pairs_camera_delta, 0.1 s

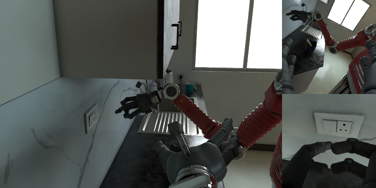R -96 74 1078, -93 35 6, -5 -28 96, 0, tips 1 0 147, 18 11 108, -18 11 108, -18 -11 108. L 111 99 519, 20 -21 96, 89 -36 -27, 126, tips 18 74 147, 18 -74 147, -18 -74 147, -18 74 147. Camera 799, -1 -96 -28

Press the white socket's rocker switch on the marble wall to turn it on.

R: position x=+6 y=-4 z=-1 rotation rx=+0.0 ry=-0.1 rz=-0.1 thumb thumb_x=-1 thumb_y=-1 thumb_z=-1 index index_x=+0 index_y=+0 index_z=+0 middle middle_x=+0 middle_y=+0 middle_z=+0 ring ring_x=+0 ring_y=+0 ring_z=+0 | L: position x=+1 y=+0 z=+0 rotation rx=+0.0 ry=+0.0 rz=+0.1
